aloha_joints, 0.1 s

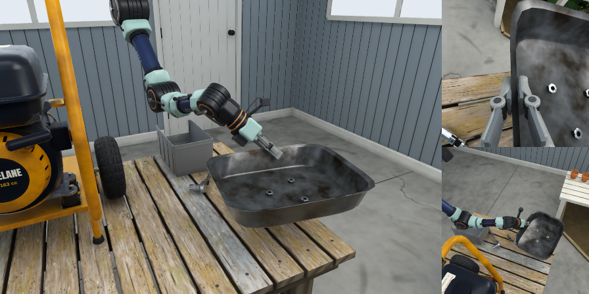R joints -11 32 75 37 -76 104, 593 249 173, 35 66 -67, 93 -17 32, 6. Torso joints 312. Base. Camera 1264 -236 563, -83 39 -41, 43 90 -1
[-0.186, 0.566, 1.304, 0.641, -1.323, 1.816, 0.07, 0.312, 0.000, 0.000, 0.000]

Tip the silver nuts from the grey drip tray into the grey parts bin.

[-0.186, 0.582, 1.374, 0.630, -1.378, 1.851, 0.00, 0.312, 0.000, 0.000, 0.000]
